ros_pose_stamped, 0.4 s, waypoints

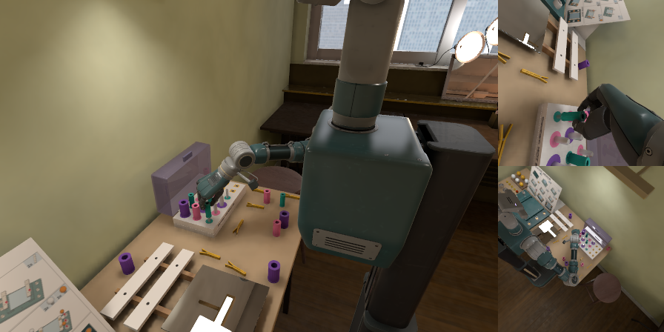R 459 -179 117, 33 -18 -93, 52 85 2, 7, tips 15 31 124, 15 63 125, 7 45 63, -10 42 56, -22 41 51. Base. Camera 66 455 687, 31 -81 -49, -94 -35 -1
pose: {position: {x: 0.4594, y: -0.1786, z: 0.1166}, orientation: {x: 0.266, y: 0.945, z: -0.043, w: 0.187}}
gripper: {position: 0.0074}
thumb: {thumb_x: 0.0154, thumb_y: 0.0312, thumb_z: 0.1237}
index: {index_x: 0.0155, index_y: 0.0627, index_z: 0.1252}
middle: {middle_x: 0.0066, middle_y: 0.0445, middle_z: 0.0629}
ring: {ring_x: -0.0104, ring_y: 0.0423, ring_z: 0.0562}
little: {little_x: -0.0219, little_y: 0.0415, little_z: 0.0511}
base: {forward: 0.0000, left: 0.0000, turn_left: 0.000}

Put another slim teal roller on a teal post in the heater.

pose: {position: {x: 0.4590, y: -0.1788, z: 0.0941}, orientation: {x: 0.266, y: 0.945, z: -0.043, w: 0.187}}
gripper: {position: 0.0106}
thumb: {thumb_x: 0.0153, thumb_y: 0.0290, thumb_z: 0.1237}
index: {index_x: 0.0152, index_y: 0.0656, index_z: 0.1252}
middle: {middle_x: 0.0065, middle_y: 0.0445, middle_z: 0.0628}
ring: {ring_x: -0.0106, ring_y: 0.0426, ring_z: 0.0558}
little: {little_x: -0.0212, little_y: 0.0406, little_z: 0.0517}
base: {forward: -0.0002, left: -0.0001, turn_left: 0.000}
